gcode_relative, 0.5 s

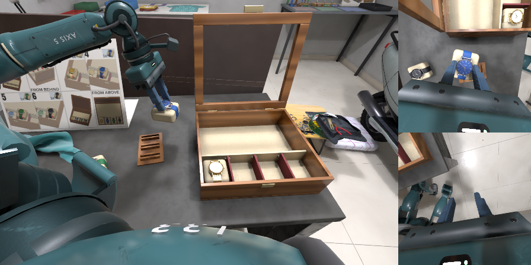R 394 -264 201, 0 -1 -100, 48 -88 1, 45. L 391 343 156, 11 -27 -96, -94 -35 -1, 37. Base. Head 32 45. Camera 99 43 434, 61 37 -70, 52 -85 0

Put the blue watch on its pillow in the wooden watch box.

T2 G91 G1 X-10.5 Y-62.8 Z0.0 A0.2 B-0.1 C-17.8 S31.1
